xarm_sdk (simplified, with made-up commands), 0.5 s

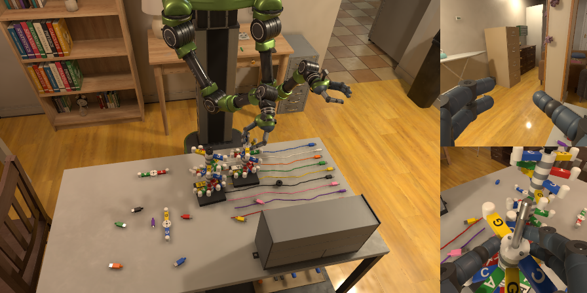R 660 0 976, 50 -71 -50, -72 -66 21, 26, tips 0 -22 145, 12 17 146, -12 23 147. L 571 438 1099, 81 58 -2, 58 -81 -14, 43, tips 0 31 145, 12 -30 146, -12 -30 146. Base. Camera 1475 -298 1837, -68 15 -72, 19 98 2
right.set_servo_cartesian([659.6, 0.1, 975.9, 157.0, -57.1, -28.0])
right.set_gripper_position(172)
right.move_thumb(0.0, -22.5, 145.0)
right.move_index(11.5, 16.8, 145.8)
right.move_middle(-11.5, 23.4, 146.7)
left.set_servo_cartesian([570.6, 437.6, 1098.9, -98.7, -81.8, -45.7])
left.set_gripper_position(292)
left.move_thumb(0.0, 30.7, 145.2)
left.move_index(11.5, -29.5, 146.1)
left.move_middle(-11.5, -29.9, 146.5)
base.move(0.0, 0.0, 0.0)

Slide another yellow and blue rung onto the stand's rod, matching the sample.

right.set_servo_cartesian([660.4, 0.0, 975.2, 156.9, -57.2, -30.2])
right.set_gripper_position(220)
right.move_thumb(0.0, -27.0, 145.5)
right.move_index(11.5, 20.9, 145.8)
right.move_middle(-11.5, 27.2, 146.8)
left.set_servo_cartesian([570.4, 437.5, 1099.1, -97.7, -81.8, -46.7])
left.set_gripper_position(294)
left.move_thumb(0.0, 31.0, 145.3)
left.move_index(11.5, -29.1, 146.0)
left.move_middle(-11.5, -29.1, 146.4)
